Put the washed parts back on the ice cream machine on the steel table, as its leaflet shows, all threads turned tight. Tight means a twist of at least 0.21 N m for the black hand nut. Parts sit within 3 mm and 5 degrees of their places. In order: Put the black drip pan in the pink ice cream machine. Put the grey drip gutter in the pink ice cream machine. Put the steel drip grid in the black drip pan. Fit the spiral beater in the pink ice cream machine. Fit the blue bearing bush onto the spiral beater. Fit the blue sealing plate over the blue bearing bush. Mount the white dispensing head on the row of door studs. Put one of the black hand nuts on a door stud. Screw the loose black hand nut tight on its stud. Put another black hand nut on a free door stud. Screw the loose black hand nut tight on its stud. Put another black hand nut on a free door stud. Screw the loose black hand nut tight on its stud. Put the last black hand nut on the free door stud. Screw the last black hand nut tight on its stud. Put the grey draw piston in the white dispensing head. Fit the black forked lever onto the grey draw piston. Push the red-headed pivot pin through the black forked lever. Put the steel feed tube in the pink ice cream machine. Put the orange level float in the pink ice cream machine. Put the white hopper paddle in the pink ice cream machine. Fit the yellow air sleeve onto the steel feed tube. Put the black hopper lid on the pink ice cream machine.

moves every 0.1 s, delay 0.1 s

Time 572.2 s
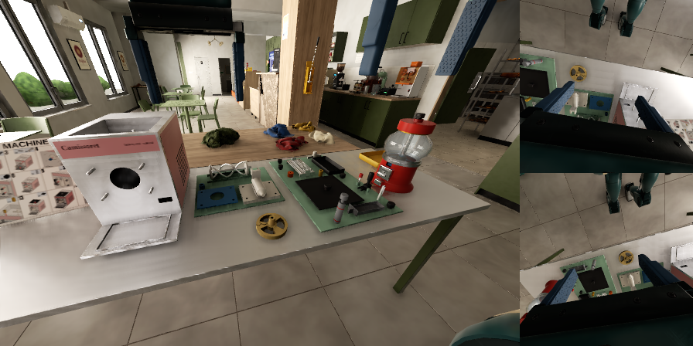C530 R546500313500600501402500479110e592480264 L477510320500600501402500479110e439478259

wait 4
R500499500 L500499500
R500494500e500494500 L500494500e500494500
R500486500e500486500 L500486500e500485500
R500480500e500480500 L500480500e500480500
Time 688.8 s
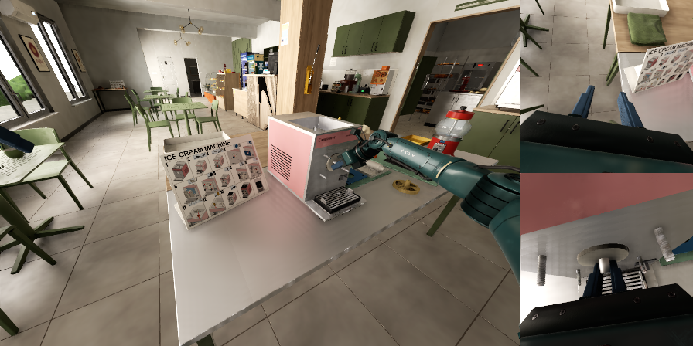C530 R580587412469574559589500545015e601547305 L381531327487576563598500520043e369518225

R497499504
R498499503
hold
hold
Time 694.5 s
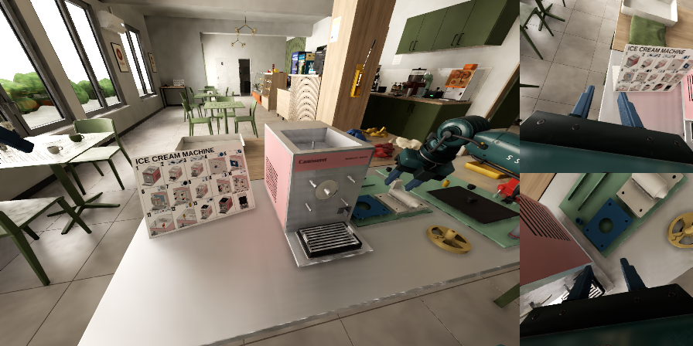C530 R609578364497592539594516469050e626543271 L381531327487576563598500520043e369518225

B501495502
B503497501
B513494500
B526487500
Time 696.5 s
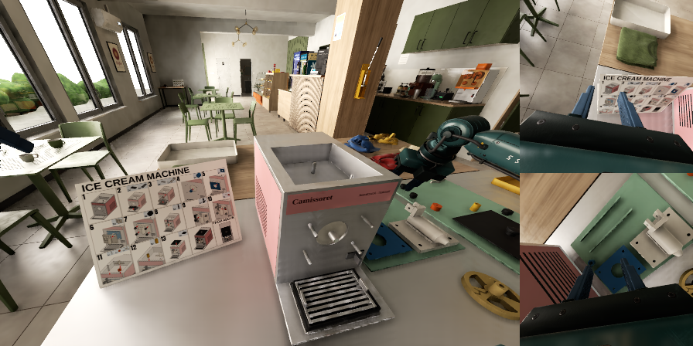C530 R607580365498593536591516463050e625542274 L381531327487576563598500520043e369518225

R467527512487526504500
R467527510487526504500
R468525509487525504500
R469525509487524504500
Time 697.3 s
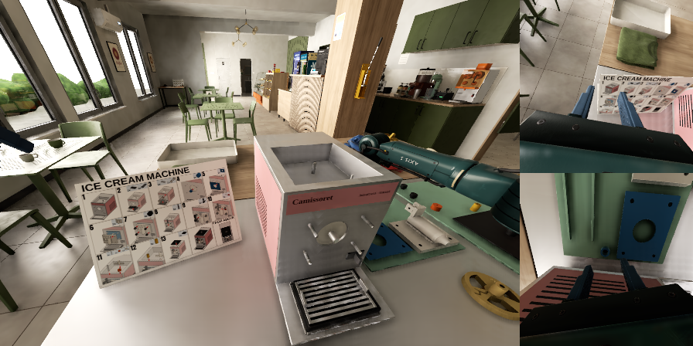C530 R583603372500600502547501412050e607546300 L381531327487576563598500520043e369518225

R495529502
R498527501
R500517500
hold
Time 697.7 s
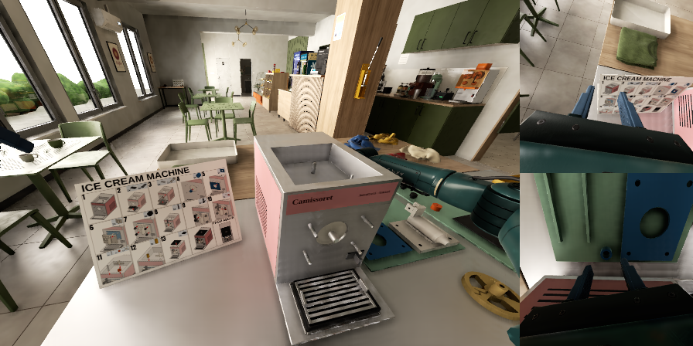C530 R581614373500600500544500410050e604550302 L381531327487576563598500520043e369518225

hold
hold
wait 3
R501511501500500500493
R502521501500500500488
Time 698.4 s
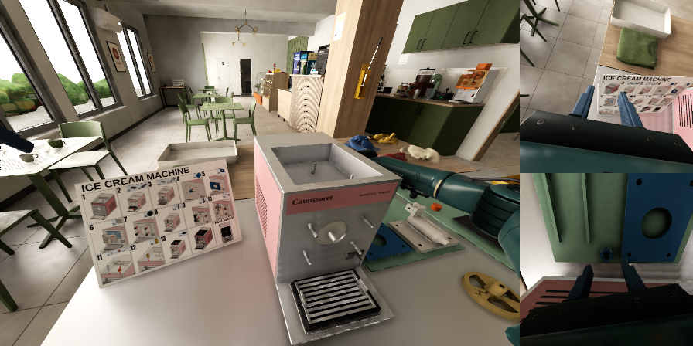C530 R582614373499600501544501410050e604551302 L381531327487576563598500520043e369518225

R501524501e496505503
R501520500500501499500
R501515500
R500513500500500500500
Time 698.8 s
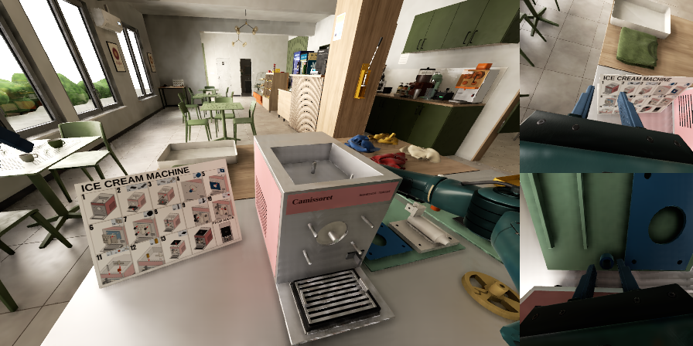C530 R582624373500600500543500410038e603553303 L381531327487576563598500520043e369518225

R500511500
R500511500
hold
hold
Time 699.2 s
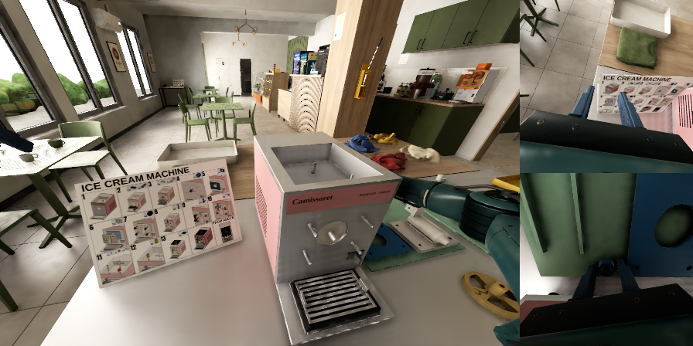C530 R582629373500600500543500410038e602555303 L381531327487576563598500520043e369518225

R500500500500500500462
R500500500
hold
hold
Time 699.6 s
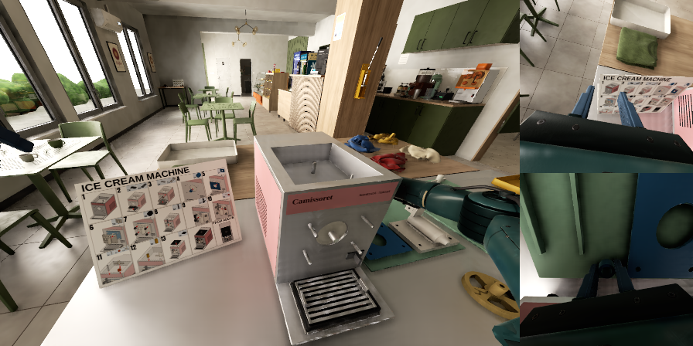C530 R582629373500600500543500410026e602555303 L381531327487576563598500520043e369518225

hold
hold
R500489500
R500478500
R500474500
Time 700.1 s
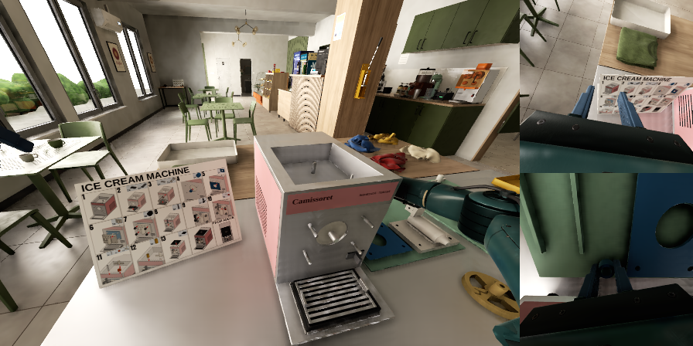C530 R582626373500600500543500410026e603553303 L381531327487576563598500520043e369518225

R499476500
R500486500
R500495500
R500500500
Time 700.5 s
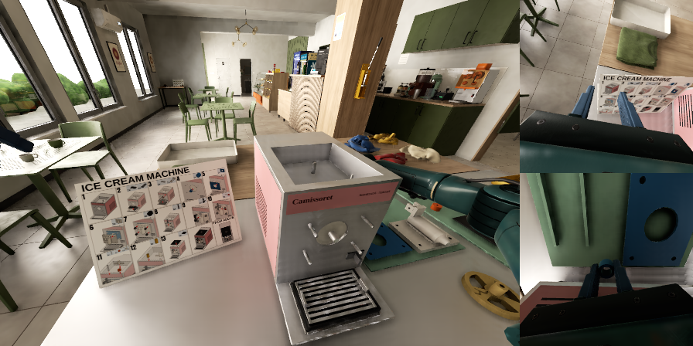C530 R582618373500600500543500410026e604551302 L381531327487576563598500520043e369518225

hold
hold
hold
B497501497
B491505487
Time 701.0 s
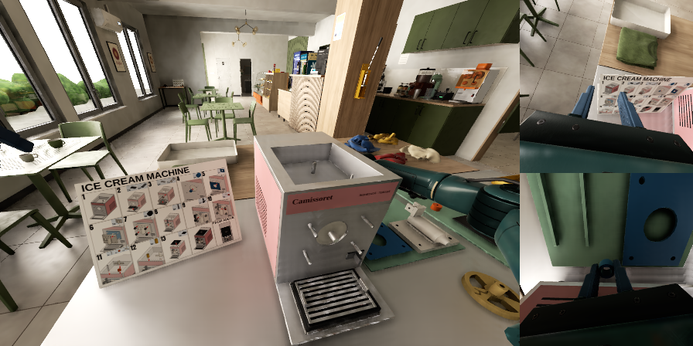C530 R582618373500600500543500410026e603551303 L381531327487577563598500520043e369518224

B482510473
B473515459
B465519447
B460523438
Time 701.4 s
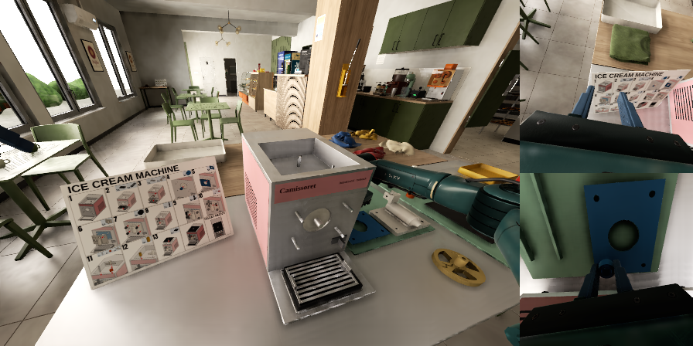C530 R582618373500600500543500410026e604551302 L381531327487577563598500520043e369518225

B456526431
B454528428
B454527428
B455526430
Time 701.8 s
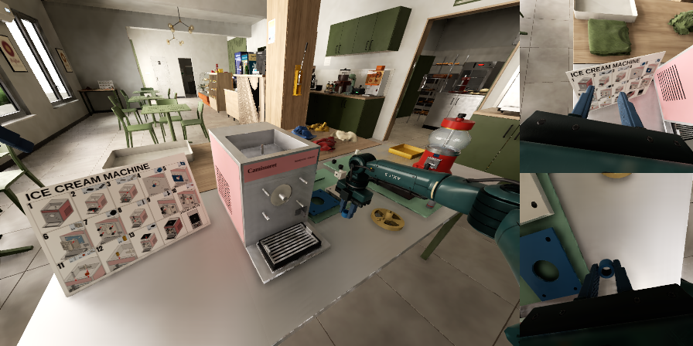C530 R582618373500600500543500410026e602551308 L381531327487576563598500520043e370518224

B459524435
B464521444
B471517455
B479512467
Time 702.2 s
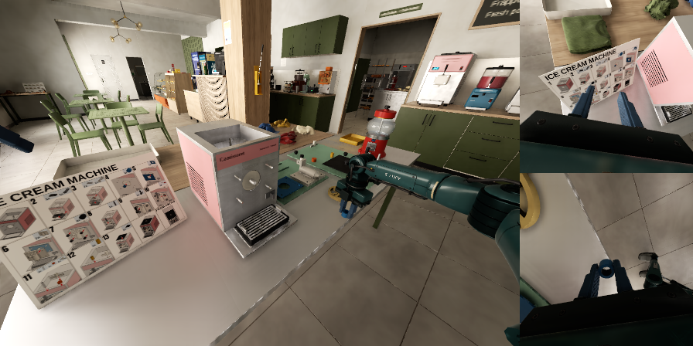C530 R582617373500600501543501410026e603551305 L381531327486576563598500520043e370518225

B488506481
hold
hold
hold
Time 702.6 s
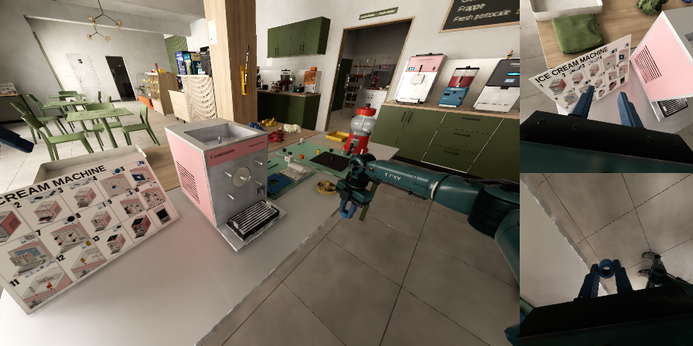C530 R582618373500600500543500410026e604551302 L381531327487576563598500520043e369518225

hold
hold
hold
hold
R494496505512492499500
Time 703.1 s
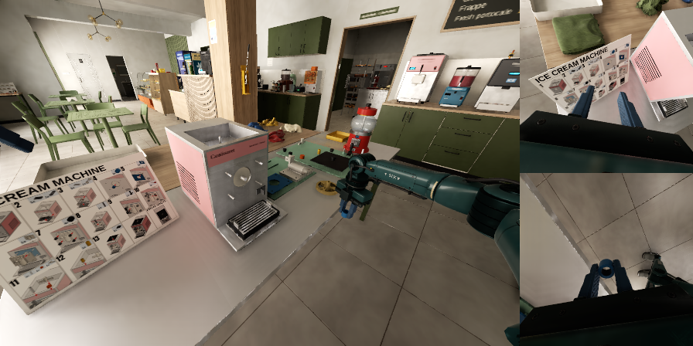C530 R582618373500600500543500410026e604551302 L381531327487576563598500520043e369518225

R488491511523483499500
R486488512527480499500
R485488512527480499500
R484488511527481499500
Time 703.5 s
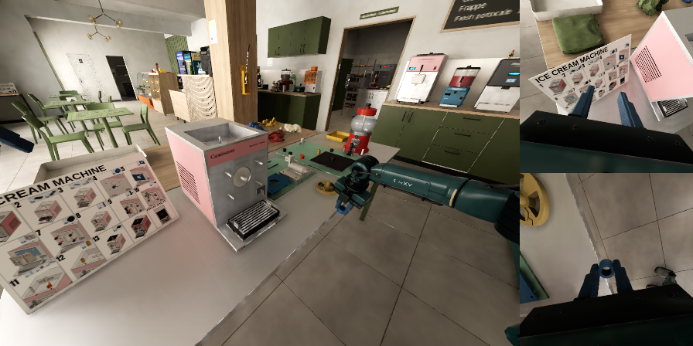C530 R576613378498593537566529431026e613550293 L381531327487576563598500520043e369518225

R483488509526482499500
R482488507524483499500
R479487505522484499500
R467484501525482499500
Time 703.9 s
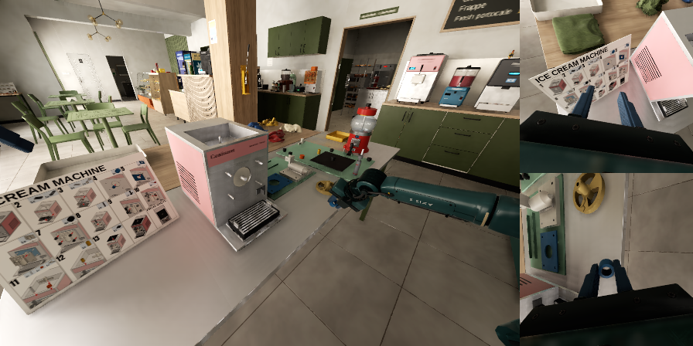C530 R570608381488576564580546461026e619551286 L381531327487576563598500520043e369518225

R457480497527480499500
R463484495520485499500
R477491495511492500500
R483494496507495500500
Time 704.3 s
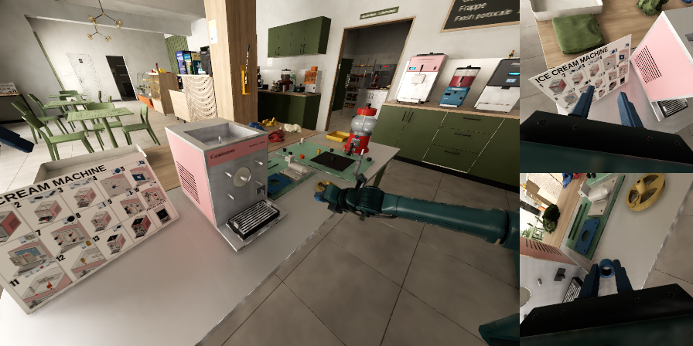C530 R554601380472553580586551497026e620554284 L381531327487576563598500520043e369518225

R484495496506496500500e499500502
R484494496506496500500e498501503
R484494497506496499500e498509501
R483495496505496499500e498521497
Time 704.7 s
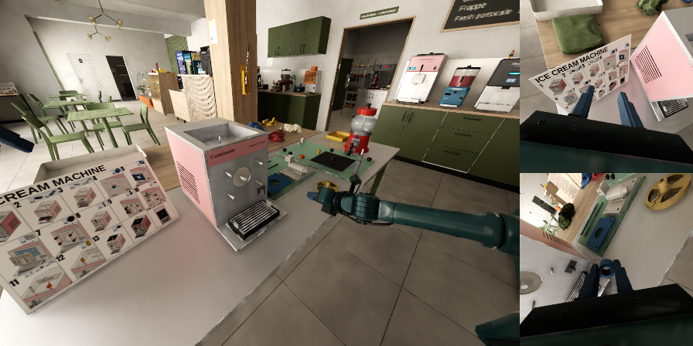C530 R547598378466545583586551507026e619556284 L381531327487576563598500520043e369518225

R482494496506495500500e497532493
R482494495507495500500e495538490
R482493495508495500500e492540489
R483492495508496500500e489539490
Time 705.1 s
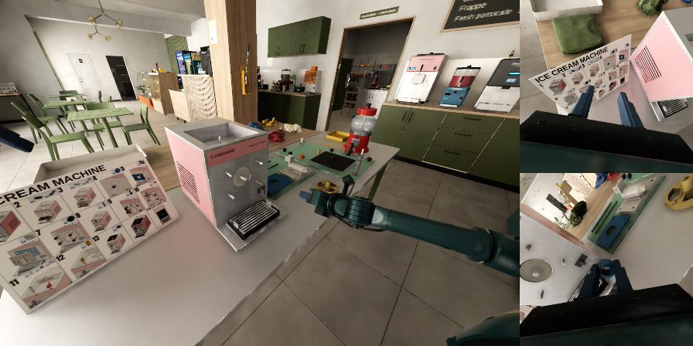C530 R539596376460538584585548519026e617571281 L381531327487576563598500520043e369518225

R483493495507496500500e487536491
R481493495507495500500e486533492
R474490494510493500500e480537492
R458484488516489499500e467548490
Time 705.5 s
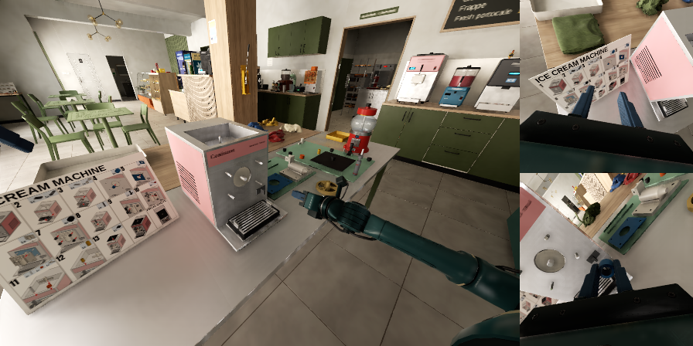C530 R528592373452527584583544533026e610587277 L381531327487576563598500520043e369518225

R447481485520487499500e459548491
R445480486520487499500e461536498
R449483491517488499500e466522506
R457488501512491500500e469514512
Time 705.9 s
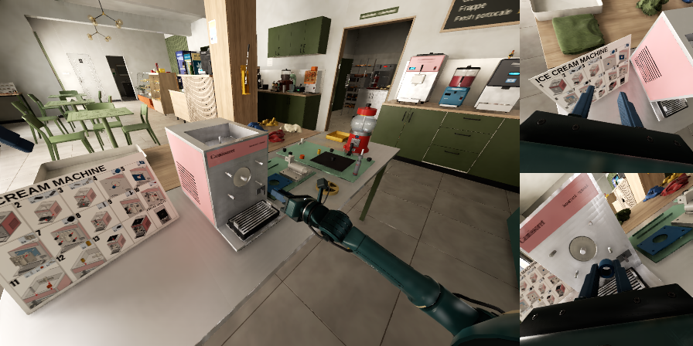C530 R508585368439507579576532557026e593603276 L381531327487576563598500520043e369518225

R465493511508494500500e469510515
R472497518e469507516
R480499519e473504513
R490500511e485502507
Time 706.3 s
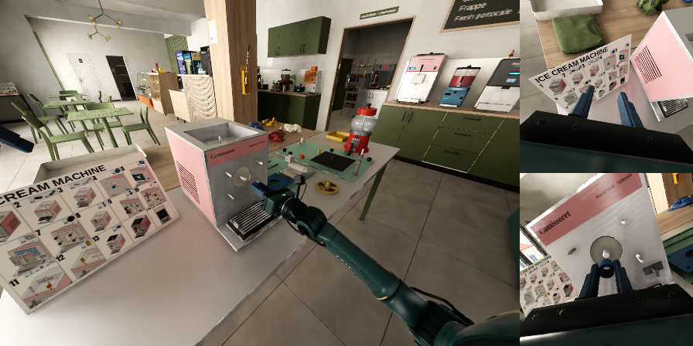C530 R494583374433499574572525565026e580606283 L381531327487576563598500520043e369518225

Re496501502
hold
hold
hold
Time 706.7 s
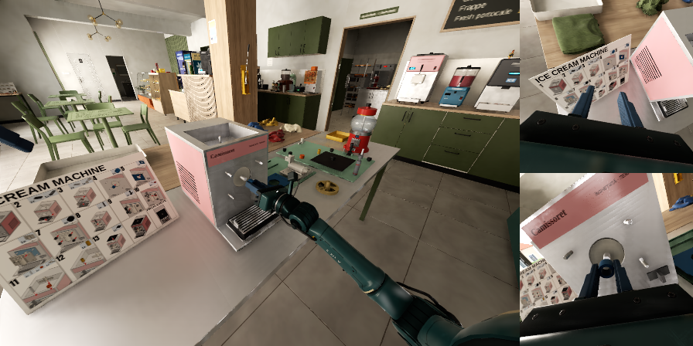C530 R492582375433500574572525565026e579606283 L381531327487576563598500520043e369518225

hold
R501501500
R501501501
hold
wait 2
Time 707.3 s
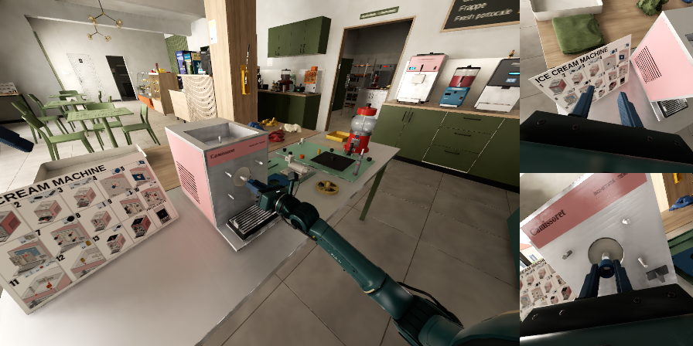C530 R492583376433500574572525565026e579606283 L381531327487576563598500520043e369518225

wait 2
R499500501
R498500503
R497500504e493502501
R496499504e491503500
R496500503e492502500
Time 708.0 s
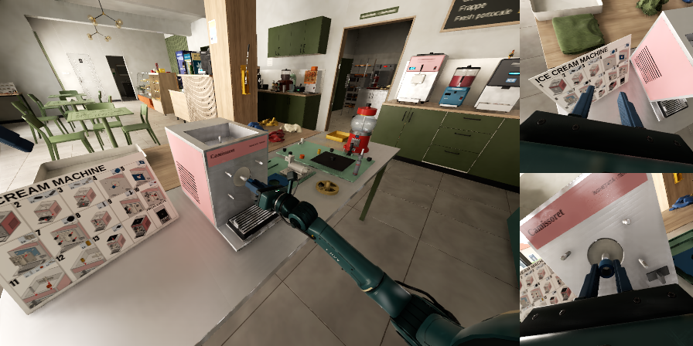C530 R491583377433500574572526565026e576607284 L381531327487576563598500520043e369518225

R496500504e492502501
R497499504e492502501
R497499504e492502501
R496499504e492501501
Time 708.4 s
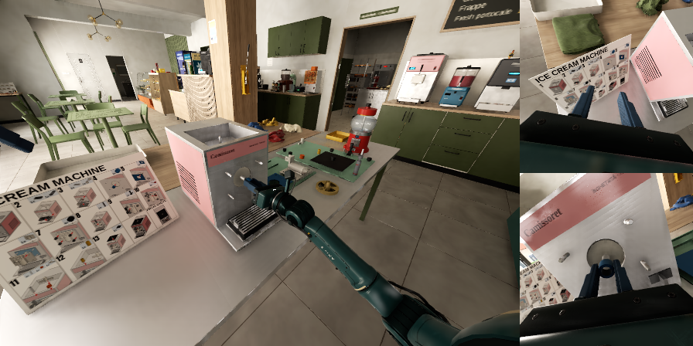C530 R490583378433500574572526565026e573608284 L381531327487576563598500520043e369518225

R496500504e492501501
R496500504e492502501
R497500504e492502501
R497500504
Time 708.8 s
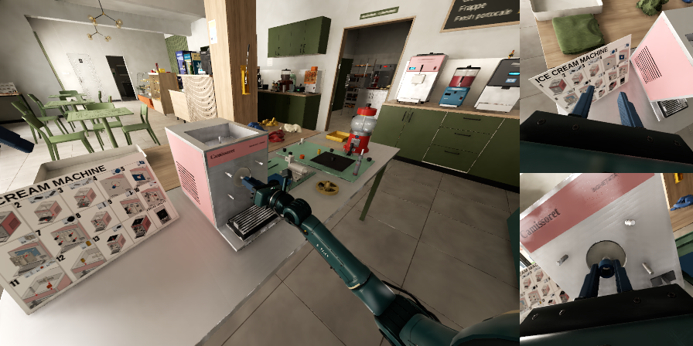C530 R488583380433500574572525565026e569608285 L381531327487576563598500520043e369518225

R497500503
R496500503
R496500504
R496500504
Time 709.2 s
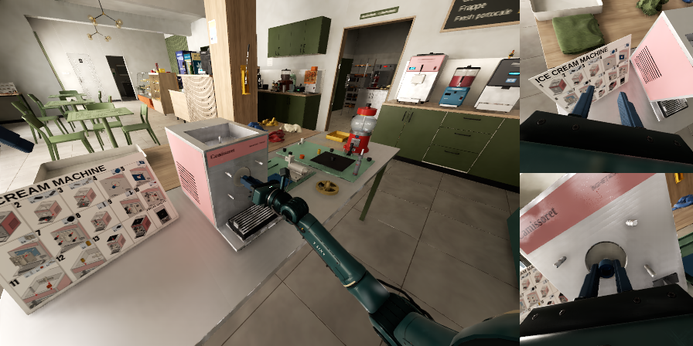C530 R487583382433500574572526565026e568608286 L381531327487576563598500520043e369518225

R496500504
R497500504
R497500504
R497500503
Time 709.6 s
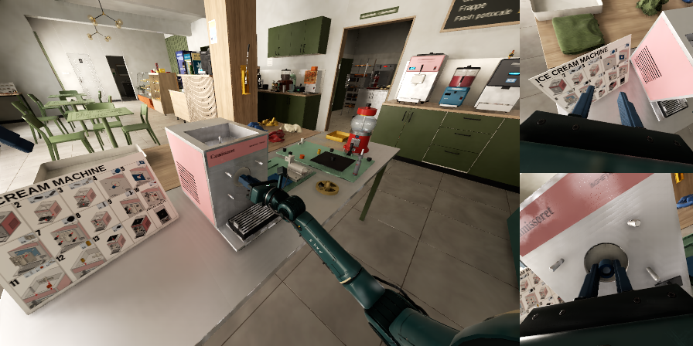C530 R485583384433500574572526565026e566607288 L381531327487576563598500520043e369518225

hold
hold
hold
R500500500500500499515
hold
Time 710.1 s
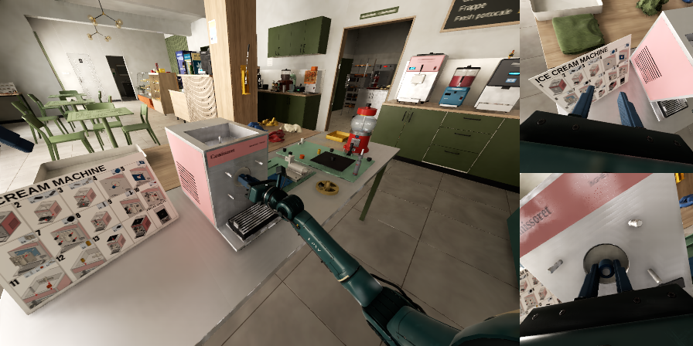C530 R484583384433500574572525565028e566607288 L381531327487576563598500520043e369518225

R500500500500500500500
hold
hold
hold
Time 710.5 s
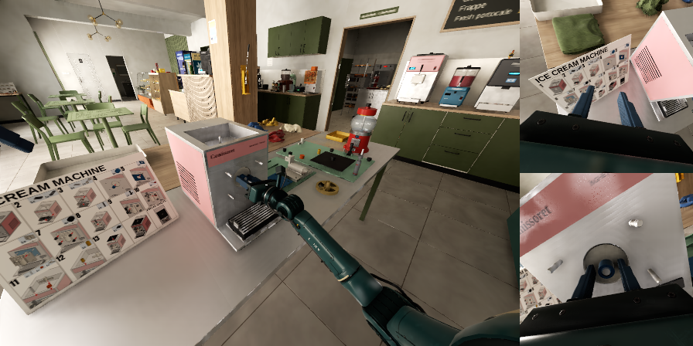C530 R484583384433500574572525565041e566607288 L381531327487576563598500520043e369518225

R508500491
R516500483
R519500480
R520500481499500500503
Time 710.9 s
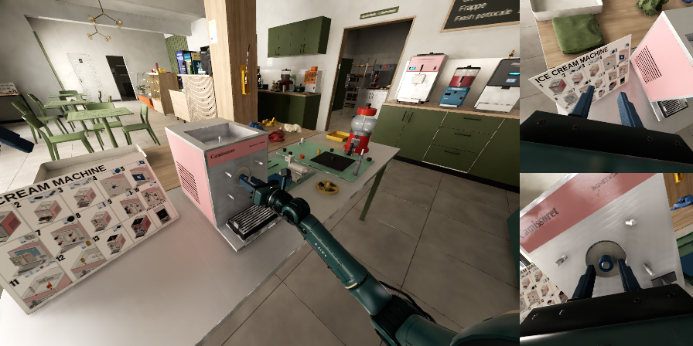C530 R490583378433500574572525565041e571609283 L381531327487576563598500520043e369518225

R526503486495501497500
R535506492489501493505
R546509498482502488500e540479507
R556512503477503483504
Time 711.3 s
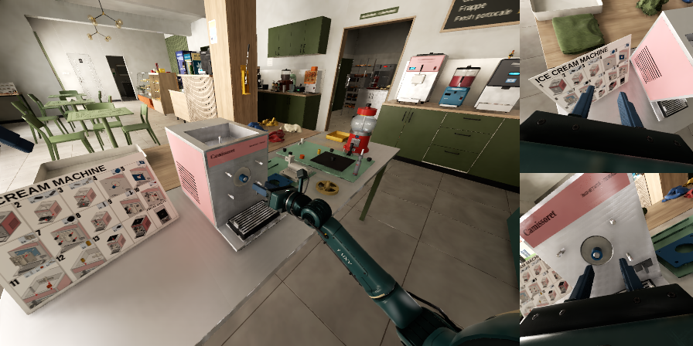C530 R505585374436519574576528559046e584606280 L381531327487576563598500520043e369518225

R561513506474504481500
R561513505473504482504
R563512504473504481500
R562512502474504481504
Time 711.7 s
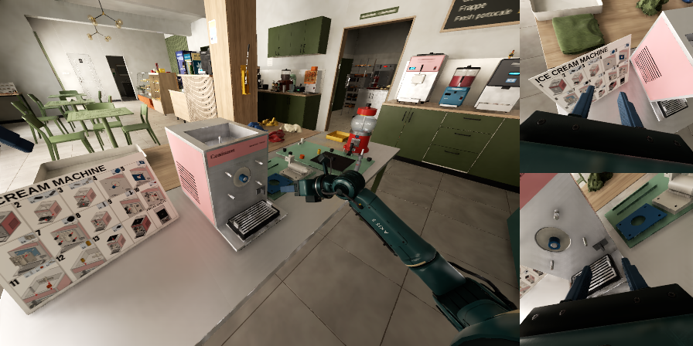C530 R532590376452562561587525543054e599590288 L381531327487576563598500520043e369518225

R563511502474504481500
R563510502473504481504
R563509501474504481500
R563509501474504481504
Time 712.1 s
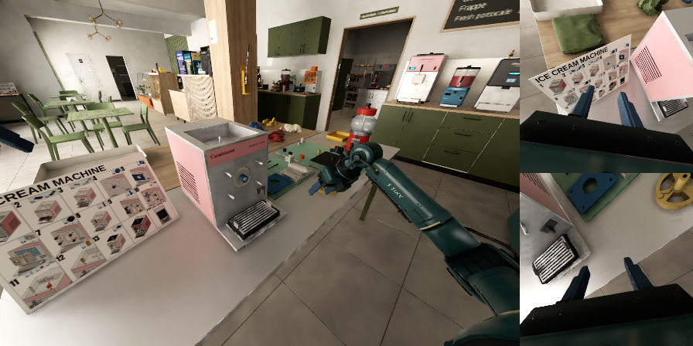C530 R560595377476592532595514529062e601575297 L381531327487576563598500520043e369518225

R563508500474504481500
R559506500475503482500
R536503500485502489500
R513500500
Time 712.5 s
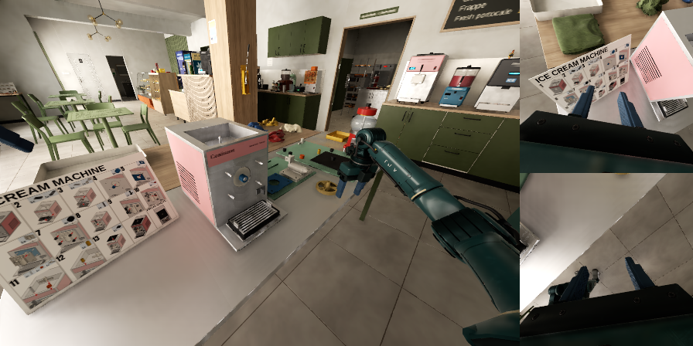C530 R583597376498600500598502522066e596564305 L381531327487576563598500520043e369518225

R501501500500500498500
hold
hold
hold
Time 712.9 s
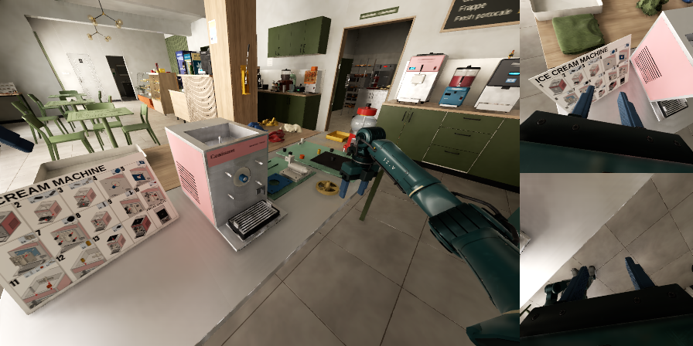C530 R583597376500600500598500522066e596564305 L381531327487576563598500520043e369518225

hold
R499500501
hold
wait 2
B502498504
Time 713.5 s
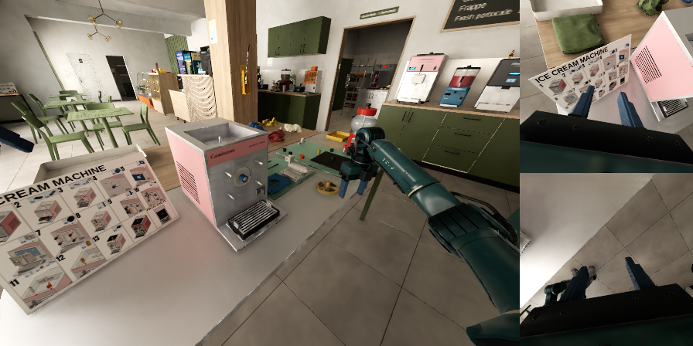C530 R583597376500600500598500522066e596564306 L381531327487576563598500520043e369518225

B505495513
B510489527
B515484541
B519479553
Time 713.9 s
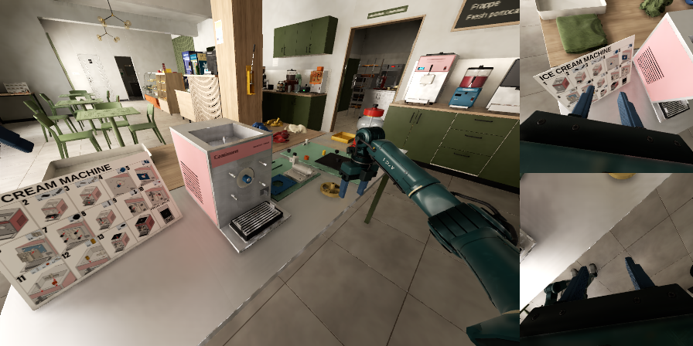C530 R583597377500600500598500522066e596564306 L381531327487576563598500520043e369518225

B523476562
B525474568
B527472572
B527472572
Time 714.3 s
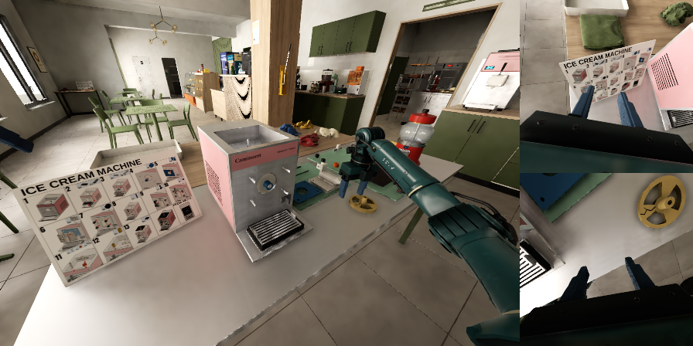C530 R583597376500600500598500522066e596564306 L381531327487576563598500520043e369518225

B526474569
B524476564
B520479556
B515483543
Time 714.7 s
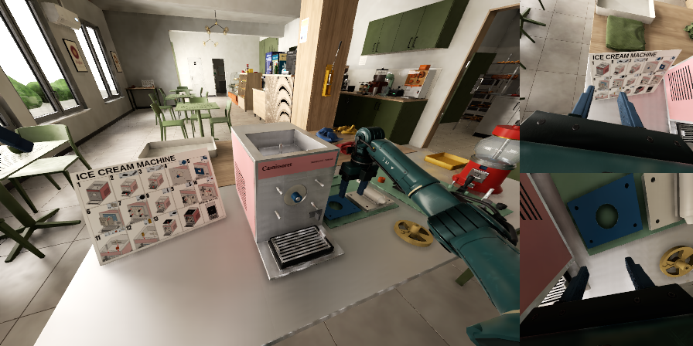C530 R583597376500600500598500522066e595564308 L381531327487576563598500520043e370518223

B511488532
B506493518
hold
hold
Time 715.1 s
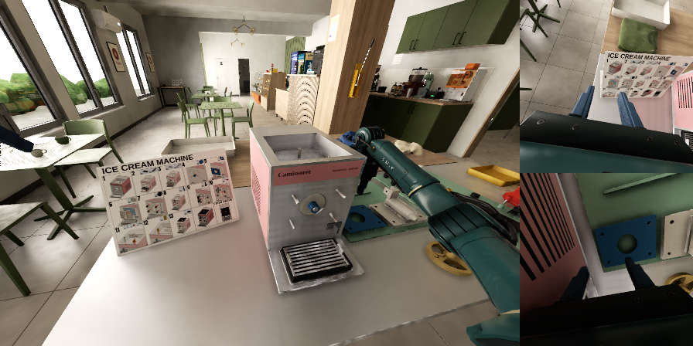C530 R583597376500600500598500522066e596564305 L381531327487576563598500520043e369518225

hold
hold
hold
R502513499
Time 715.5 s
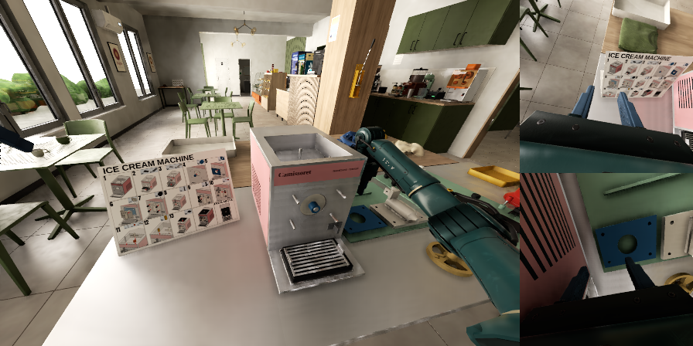C530 R583597376500600500598500522066e596564306 L381531327487576563598500520043e369518225

R503527498
R504533498
R504529498
R502517499500501500500
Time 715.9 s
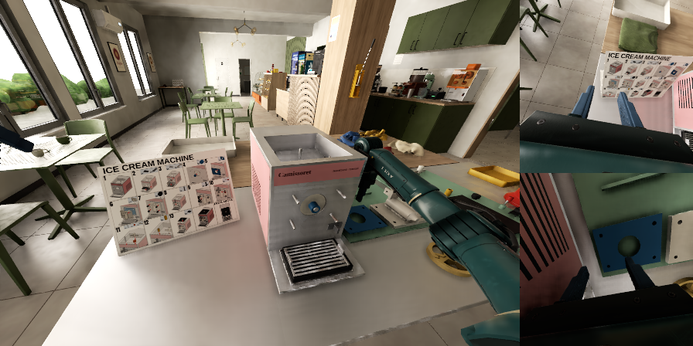C530 R584608376500600500598500522066e597569303 L381531327487576563598500520043e369518225

R501506500
R500501500
hold
hold
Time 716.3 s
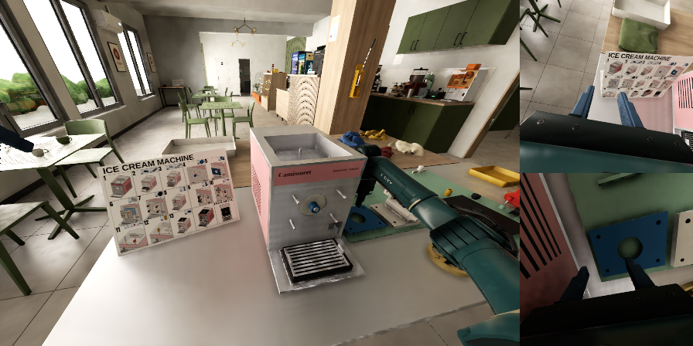C530 R585611376500600500598500521066e597570303 L381531327487576563598500520043e369518225

hold
R500499499
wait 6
R501510499
R501520499
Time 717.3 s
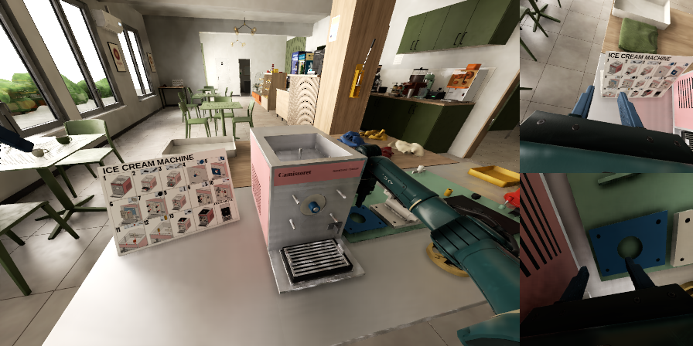C530 R585611375500600500598500521066e597570302 L381531327487576563598500520043e369518225

R501524500
R500523500
R500518499
R500514499
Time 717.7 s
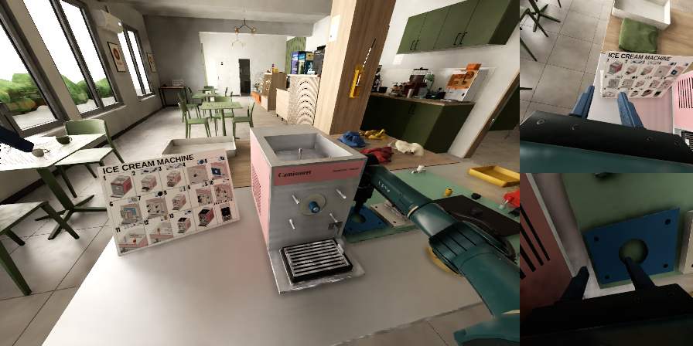C530 R585622375500600500598500521066e597573301 L381531327487576563598500520043e369518225

R500511500
R500510500
R500510500500499500500
R500510500
